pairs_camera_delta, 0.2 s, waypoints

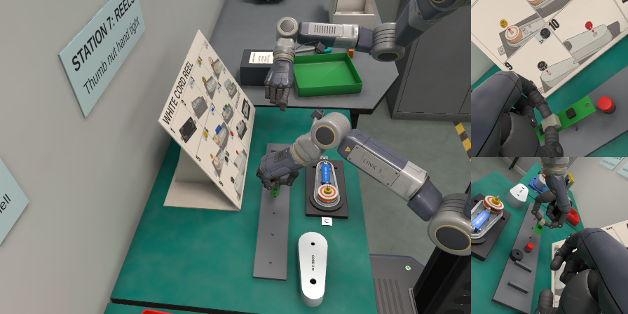R 140 -137 1110, -1 91 41, -22 39 -89, 14, tips 17 26 106, 17 68 108, 6 43 74, -10 40 66, -22 39 60. L 103 72 974, 5 72 69, 98 10 -17, 3, tips 17 -33 106, 19 -59 108, 6 -44 67, -10 -41 59, -21 -41 54. Base. Camera 794, -6 -72 -69

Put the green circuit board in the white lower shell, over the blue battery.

R: position x=+0 y=+0 z=+0 grip=+1 thumb thumb_x=+1 thumb_y=-1 thumb_z=+1 index index_x=+0 index_y=+0 index_z=+0 middle middle_x=+0 middle_y=+1 middle_z=+0 ring ring_x=+0 ring_y=+0 ring_z=+0 little little_x=+0 little_y=+0 little_z=+0 | L: position x=+38 y=-20 z=+2 rotation rx=-0.2 ry=-1.2 rz=-0.2 grip=-3 thumb thumb_x=+0 thumb_y=-2 thumb_z=-1 index index_x=+1 index_y=+4 index_z=-2 middle middle_x=+0 middle_y=+0 middle_z=+0 ring ring_x=+0 ring_y=+0 ring_z=+1 little little_x=+0 little_y=+1 little_z=+0 | base forward=+0 left=+0 turn_left=+0.0
